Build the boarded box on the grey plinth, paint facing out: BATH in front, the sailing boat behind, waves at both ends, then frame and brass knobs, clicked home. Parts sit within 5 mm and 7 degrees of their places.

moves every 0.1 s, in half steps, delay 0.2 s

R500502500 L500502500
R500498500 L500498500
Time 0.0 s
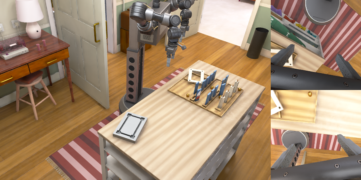C537 R573721623500600500462500408110e513636634 L613729738500600500538500592110e649640784

R500488500e499484502 L500488500e499484502
R499472502e499468502 L499472502e499468502
R499456502e499454502 L499456502e499454502
R499446502e500448504 L499448502e497448505
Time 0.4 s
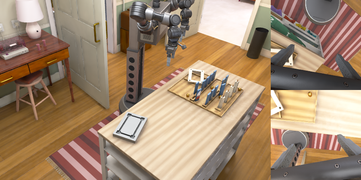C537 R573719623500600500462500408110e513635634 L613727738500600500538500592110e649639785

R500448500e500450504 L500450500e498448504
R500454500e501452503 L500454500e498452504
R500458500e499454502 L500458500e499454502
R500458500e499454502 L500458500e499454502
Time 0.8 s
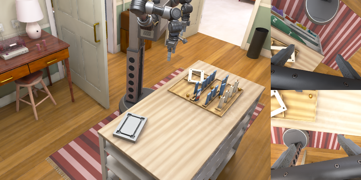C537 R572708623500600500462500408110e512625634 L613717738500600500538500592110e649630785

R500460500e500456500 L499460502e500456500
R499460502e500456500 L499460502e500454500
R501458503e500454500 L500458500e499454502
R502458501e500454500 L502458501e499454502
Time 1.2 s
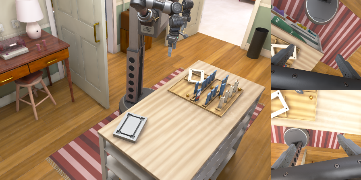C537 R572699623500600500462500408110e512616634 L613708738500600500538500592110e649621785

R500462500e500456500 L500462500e500456500
R500470500e500460496 L500470500e502462496
Re500476496 L500486500e503476495
R500496500
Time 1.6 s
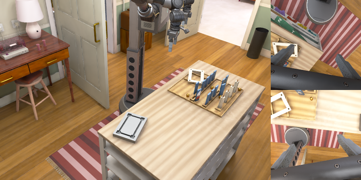C537 R573692623500600500462500408110e513607634 L613700738500600500538500592110e649612785

R500502500
L500500500
hold
hold
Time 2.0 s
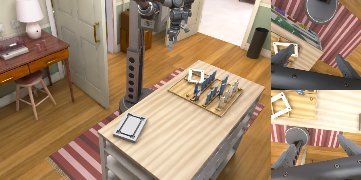C537 R573690623500600500462500408110e513605633 L613699738500600500538500592110e649609784

B500500499
B500500494
B500500486
B500500477
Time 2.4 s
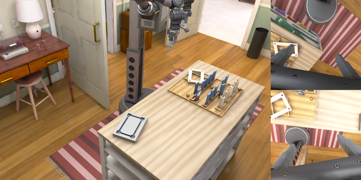C537 R572690623500600500461500408110e513605634 L613698738500600500538500592110e649609784

B500500469
R496502500 B500500461
R496502500 B500500454
B500500447
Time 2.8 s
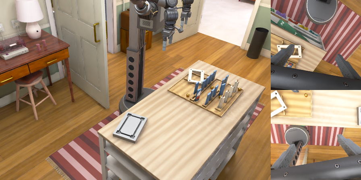C537 R561690621500600500455500411110e504605636 L610698732500600500545500589110e650609777

B500500441
L498502499 B500500435
R497500501 B500500431
B500500427
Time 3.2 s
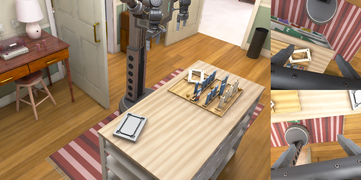C537 R535690620500600500440500420110e482605643 L602698722500600500560500580110e649609760

B500500422
R499502502 B500500420
B500500420
B500500419
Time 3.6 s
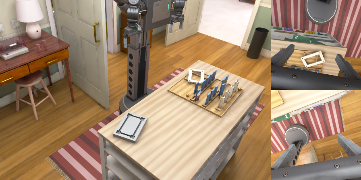C537 R500690626500600500423500436110e455605660 L588698709500600500576500565110e643609736

B500500418
B500500419
B500500423
B500500426
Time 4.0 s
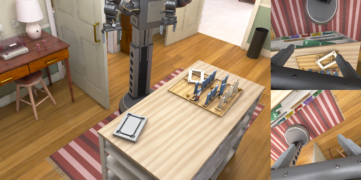C537 R465690641500600500410500457110e429605685 L571698699500600500590500544110e631609712

B500500429
B500500435
B500500440
B500500446
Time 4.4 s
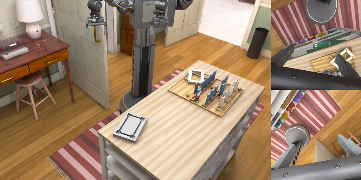C537 R440690659500600500403500475110e412605713 L556698695500600500597500525110e615609694

B500500453
B500500461
R504500497 B500500468
L504502500 B500500476
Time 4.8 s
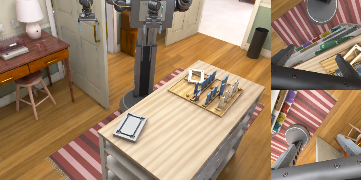C537 R421690679500600500400500493110e404605736 L541698694500600500600500507110e601609682

B500500484
R504502497
B500500498
B500500499
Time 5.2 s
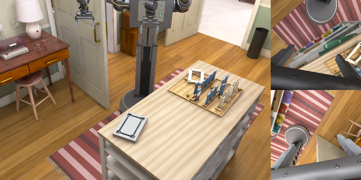C537 R415689687500600500400500500110e402605746 L537698694500600500600500501110e594609678

B500500497
B500500495
B500500493
B500500492
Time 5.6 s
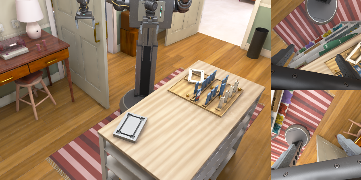C537 R415689687500600500400500500110e402604747 L536698694500600500600500500110e593609678

B500500491
B500500490
B500500488
B500500487
